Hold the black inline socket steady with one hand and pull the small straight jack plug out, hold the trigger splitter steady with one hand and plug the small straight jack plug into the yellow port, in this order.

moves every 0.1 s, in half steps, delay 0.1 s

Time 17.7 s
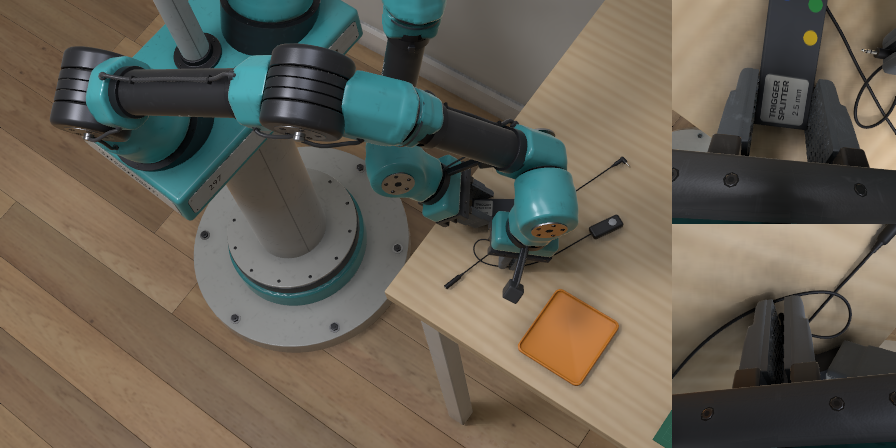C562 R504883419471596503405470510006 L497883441563578494490500401035

R504504518
R502504520
R502502520
R503500516
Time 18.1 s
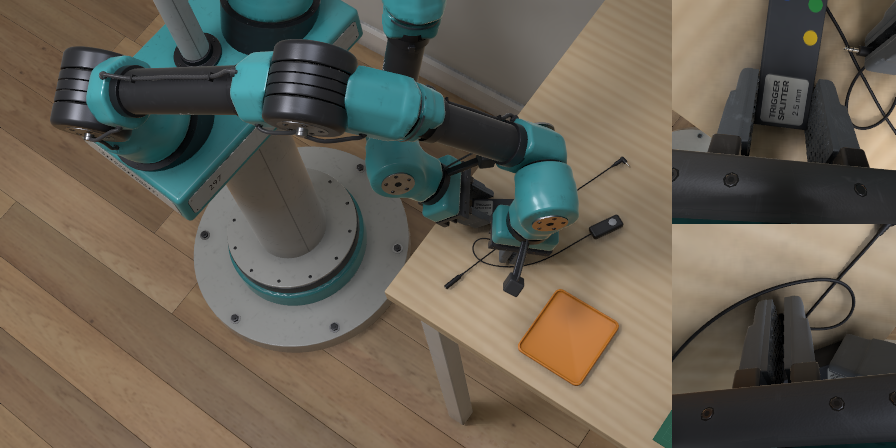C562 R505884423471596503405470510006 L497883441563577494490500400035

R501502510
R500502506
hold
hold
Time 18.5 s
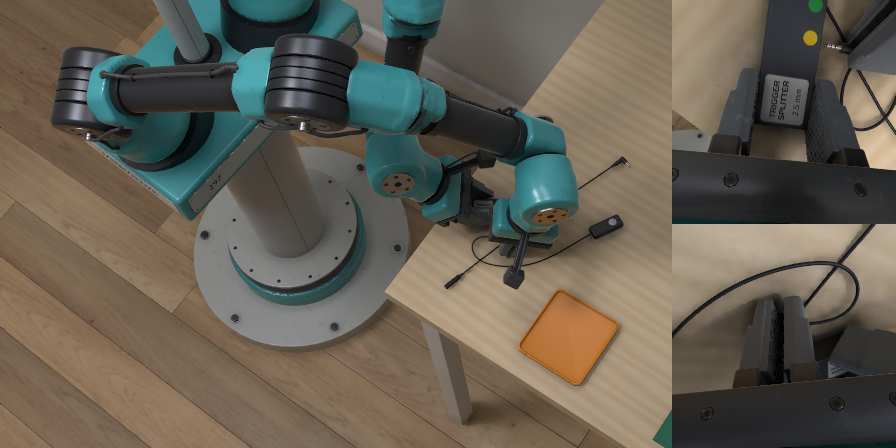C562 R505884425471596503405470510006 L497883441563577494490500400035

hold
R501500502
R501498508
R502498512500498500500
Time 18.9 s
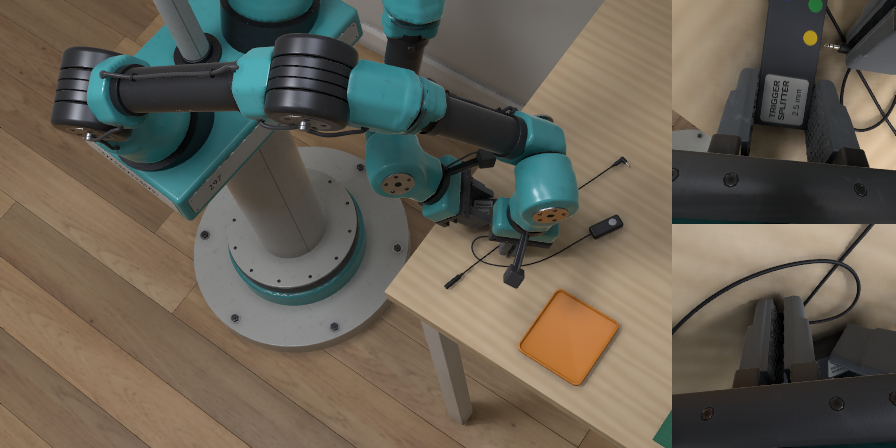C562 R505884426471596503405470510006 L497883441563577494490500400035

R502500512
R502502512500498500500
R502500512502496499500
R502500512
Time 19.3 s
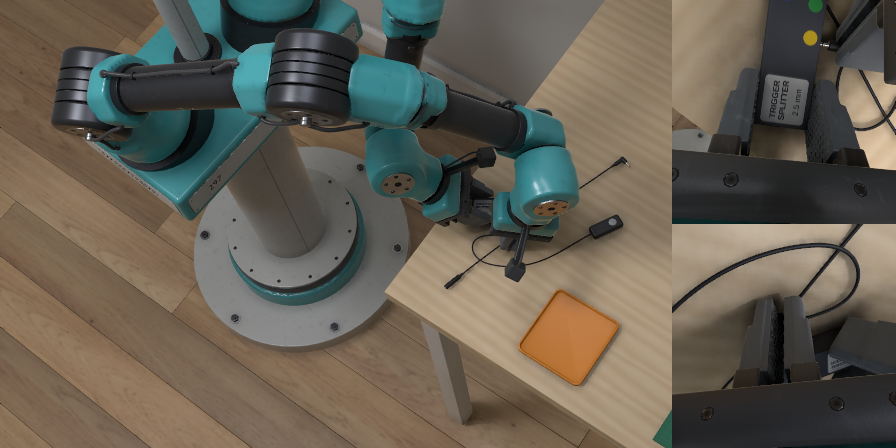C562 R505884428471596503405471508006 L497883442563577494491500400035

R502500514
R501500516
R500500500500500500500 L500500500500500500500
hold
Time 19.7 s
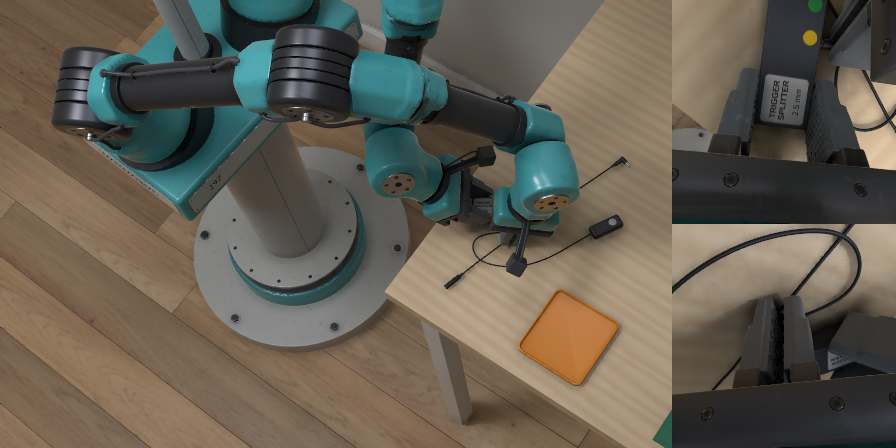C562 R506884429471596502405471507006 L497883442563577496492501400035

hold
hold
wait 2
R501500504502498499500
R501500510
